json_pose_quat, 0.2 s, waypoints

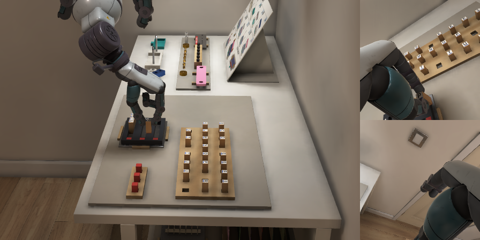R 669 -182 522, 0 0 -100, 100 0 0, 119, tips 21 -14 152, 30 130 154, 6 130 155. L 622 235 105, 1 1 -100, -97 -25 -1, 1, tips 22 -43 152, 24 -74 154, 9 -55 80. Camera 984 -1036 768, -19 87 -45, 98 21 -1
{"right": {"position": [0.669, -0.182, 0.522], "rotation": [0.001, -0.707, -0.707, -0.001], "gripper": 0.119, "thumb": [0.021, -0.014, 0.152], "index": [0.030, 0.130, 0.154], "middle": [0.006, 0.130, 0.155]}, "left": {"position": [0.622, 0.235, 0.105], "rotation": [0.008, -0.792, 0.610, -0.001], "gripper": 0.001, "thumb": [0.022, -0.043, 0.152], "index": [0.024, -0.074, 0.154], "middle": [0.009, -0.055, 0.080]}}

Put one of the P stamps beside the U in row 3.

{"right": {"rotation": [0.000, -0.707, -0.707, 0.000]}, "left": {"position": [0.579, 0.270, 0.102], "rotation": [0.007, -0.795, 0.607, 0.004], "gripper": 0.000, "thumb": [0.022, -0.050, 0.150], "index": [0.025, -0.067, 0.152], "middle": [0.009, -0.055, 0.079]}}
